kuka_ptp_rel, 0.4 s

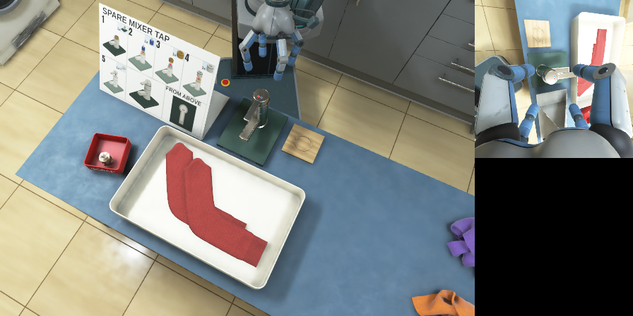R joints -28 74 -32 130 -28 62 59, 448 -32 287, 37 -5 -93, 20 -97 14, 99, tips 0 -59 158, 59 0 158, 0 59 157, -59 0 157. Torso joints 577. Base. Camera 1047 -144 1057, -39 1 -92, 4 100 0

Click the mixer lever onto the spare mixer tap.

PTP_REL {A1 -3.38, A2 38.95, A3 -8.38, A4 6.33, A5 -37.25, A6 -7.93, A7 1.22}
GRIP(99.9)
